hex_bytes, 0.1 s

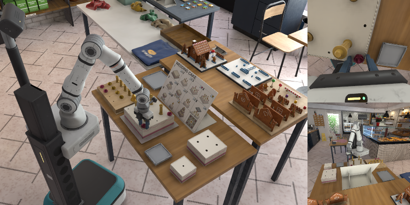R -51 1223 1197, 1 100 -1, 75 -1 -66, 44. Base. Camera 1330, 0 66 75, 100 -1 0

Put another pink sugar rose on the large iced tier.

8008017278008008009A3800800800
